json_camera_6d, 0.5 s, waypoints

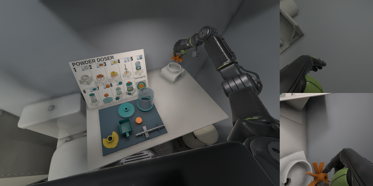R 264 -262 700, 17 24 96, -91 -33 25, 9, tips 16 28 124, 16 58 126, 6 45 63, -10 43 56, -22 42 51. L -591 -61 135, 40 -82 40, 88 46 7, 96, tips 15 12 123, 21 -106 124, 4 -106 125, -13 -107 122, -28 -104 102. Base. Head -10 53. Camera 1421, 0 -60 -80
{"right": {"position": [0.264, -0.262, 0.700], "rotation": [-0.373, 0.913, -0.164, -0.912, -0.329, 0.246], "gripper": 0.009, "thumb": [0.016, 0.028, 0.124], "index": [0.016, 0.058, 0.126], "middle": [0.006, 0.045, 0.063], "ring": [-0.010, 0.043, 0.056], "little": [-0.022, 0.042, 0.051]}, "left": {"position": [-0.591, -0.061, 0.135], "rotation": [0.247, -0.326, -0.913, 0.883, 0.463, 0.073], "gripper": 0.096, "thumb": [0.015, 0.012, 0.123], "index": [0.021, -0.106, 0.124], "middle": [0.004, -0.106, 0.125], "ring": [-0.013, -0.107, 0.122], "little": [-0.028, -0.104, 0.102]}, "base": [0.000, 0.000, 0.000], "head": [-0.180, 0.930]}

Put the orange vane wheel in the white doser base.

{"right": {"position": [0.264, -0.236, 0.736], "rotation": [-0.373, 0.914, -0.158, -0.911, -0.328, 0.250], "gripper": 0.000, "thumb": [0.017, 0.048, 0.118], "index": [0.019, 0.037, 0.117], "middle": [0.006, 0.045, 0.063], "ring": [-0.010, 0.043, 0.056], "little": [-0.021, 0.041, 0.051]}, "left": {"position": [-0.591, -0.061, 0.134], "rotation": [0.246, -0.325, -0.913, 0.883, 0.463, 0.074], "gripper": 0.096, "thumb": [0.015, 0.012, 0.123], "index": [0.021, -0.106, 0.124], "middle": [0.004, -0.106, 0.125], "ring": [-0.013, -0.107, 0.122], "little": [-0.028, -0.104, 0.102]}, "base": [0.000, 0.000, 0.000], "head": [-0.179, 0.930]}
